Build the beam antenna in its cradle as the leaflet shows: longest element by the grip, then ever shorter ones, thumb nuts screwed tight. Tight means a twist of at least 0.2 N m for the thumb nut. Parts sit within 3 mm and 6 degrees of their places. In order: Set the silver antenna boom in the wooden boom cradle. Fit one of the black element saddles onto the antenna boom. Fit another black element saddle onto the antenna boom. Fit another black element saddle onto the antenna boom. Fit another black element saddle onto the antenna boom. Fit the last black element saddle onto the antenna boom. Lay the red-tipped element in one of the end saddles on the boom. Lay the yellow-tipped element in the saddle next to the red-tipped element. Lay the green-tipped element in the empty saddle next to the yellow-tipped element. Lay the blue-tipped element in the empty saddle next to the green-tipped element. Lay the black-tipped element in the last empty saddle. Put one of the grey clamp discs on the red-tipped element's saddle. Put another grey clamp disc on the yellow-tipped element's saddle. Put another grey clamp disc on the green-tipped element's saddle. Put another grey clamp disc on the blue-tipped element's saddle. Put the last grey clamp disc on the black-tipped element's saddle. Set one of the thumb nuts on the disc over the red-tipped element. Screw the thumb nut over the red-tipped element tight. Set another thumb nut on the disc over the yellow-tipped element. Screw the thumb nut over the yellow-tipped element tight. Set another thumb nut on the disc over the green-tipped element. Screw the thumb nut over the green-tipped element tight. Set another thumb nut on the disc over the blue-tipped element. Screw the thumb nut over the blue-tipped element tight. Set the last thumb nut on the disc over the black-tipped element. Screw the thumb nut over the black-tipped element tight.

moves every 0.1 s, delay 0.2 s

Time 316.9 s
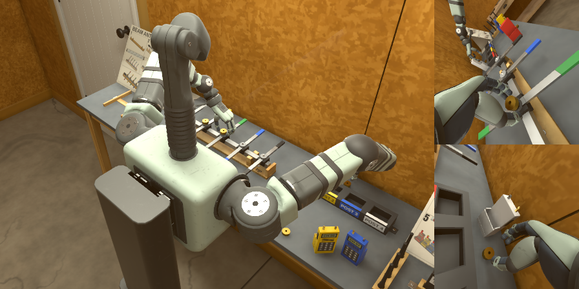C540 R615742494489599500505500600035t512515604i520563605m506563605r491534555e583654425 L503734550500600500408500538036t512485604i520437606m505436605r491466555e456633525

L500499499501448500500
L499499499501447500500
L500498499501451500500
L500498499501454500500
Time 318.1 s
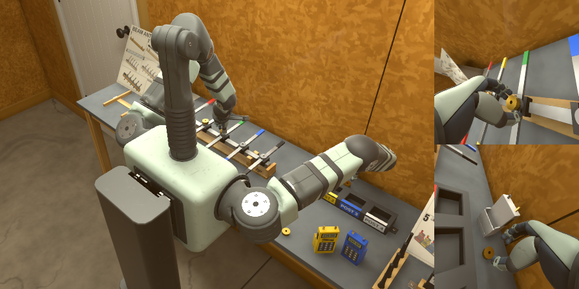C540 R615742494489599501505500600035t512515604i520563605m506563605r491534555e583654425 L503734550500600501532501405036t512485604i520437606m505436605r491466555e488627504

L500501498500446500500
L500500498500447500500
L500500498500447500500t500498500i500503500m500502500
L498500498500447500500t500495500i500507500m500506500
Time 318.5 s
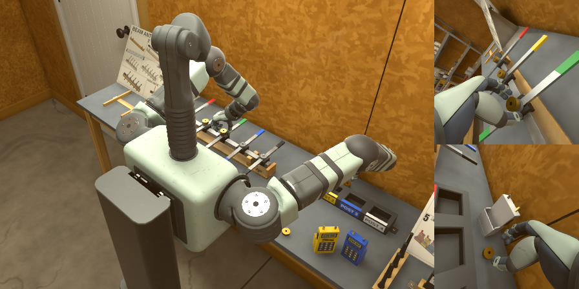C540 R615742494489599501505500600035t512515604i520563605m506563605r491534555e583654425 L503734550500600501592500461036t512485604i520437606m505436605r491466555e494640506

L499500498500452500500t500491500i500507500m500509500
L500500498500473499500t500490500i500506500m500505500
L500500498500492499500t500496500i500506500m500506500
Lt501495499i499505499m500503499
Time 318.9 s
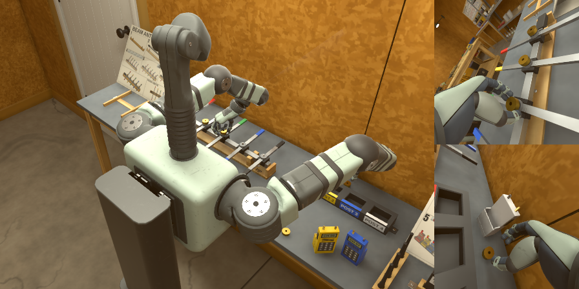C540 R615742495489599500505500600035t512515604i520563605m506563605r491534555e583654425 L504734550499600501594500533024t512479604i520443606m505443606r491466555e498655508

L498499498t502483494i498511496m500509496r500500498
L498499499500506500500t504471488i498516494m500513494
L497500499499526500500t503474489i498514495m500511495r500500497
L495500499499546500500t503477492m500510497
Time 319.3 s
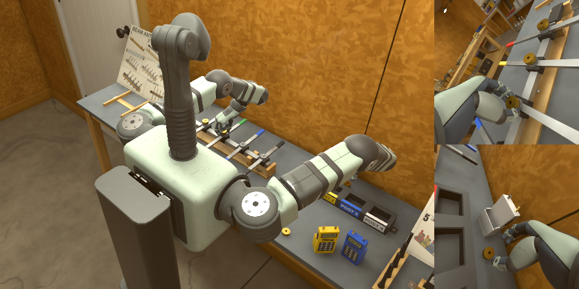C540 R615742494489599500505500600035t512515604i520563605m506563605r491534555e583654425 L504734550500600501595500532018t512476604i520445605m505446604r491466554e498655508

L495499499500555500500t503481493i498512496m500508497r500500498
L496499500500556500500t503478492i498513496r500500498e489462493
L497500500499555499500r500500498e490467491
L498500500499555500500t502478492i498512496r500500498
